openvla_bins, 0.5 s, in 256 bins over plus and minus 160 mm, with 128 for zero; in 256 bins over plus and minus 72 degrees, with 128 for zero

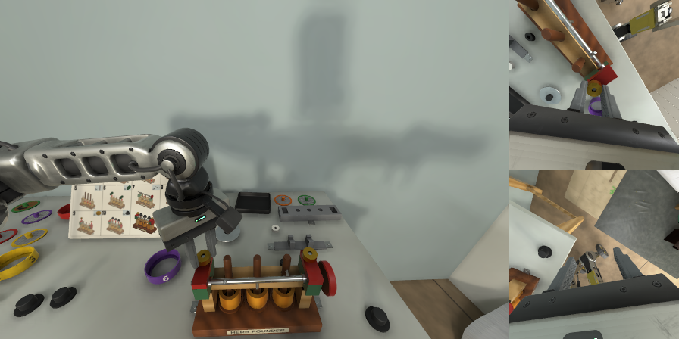R 419 256 220, 0 90 44, 73 30 -62, 69. L -100 165 328, 0 90 43, -76 28 -58, 25. Base. Camera 477, 0 -90 -44

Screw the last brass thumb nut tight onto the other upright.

128 128 128 128 128 128 160 128 128 128 128 221 173 1 128 128 128
